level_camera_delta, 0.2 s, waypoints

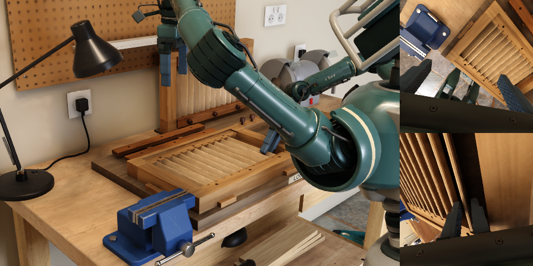R 208 556 1315, -46 77 -45, 55 64 53, 17. L -54 274 1099, 0 100 0, 28 0 96, 110. Base. Camera 621, 1 36 93, 100 -2 0

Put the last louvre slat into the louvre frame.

R501498501500500500500 B500500500
